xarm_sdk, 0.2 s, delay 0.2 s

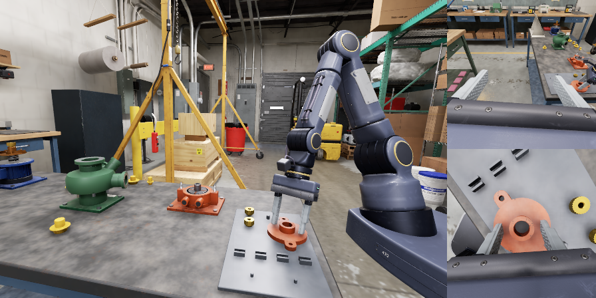R 367 -197 864, 26 18 -95, 56 -83 0, 62. L 273 299 1201, 84 -48 -24, -51 -86 -7, 110. Base. Camera 682 234 1145, -30 -94 -17, -95 30 2
right.set_servo_cartesian([366.7, -197.3, 864.1, -179.8, -18.7, 33.8])
right.set_gripper_position(477)
left.set_servo_cartesian([273.4, 298.6, 1200.9, -162.9, -75.4, -47.4])
left.set_gripper_position(850)
base.move(0.0, 0.0, 0.0)

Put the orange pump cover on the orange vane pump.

right.set_servo_cartesian([366.8, -197.7, 864.8, -179.8, -18.8, 33.8])
right.set_gripper_position(168)
left.set_servo_cartesian([273.3, 298.5, 1200.9, -162.9, -75.4, -47.4])
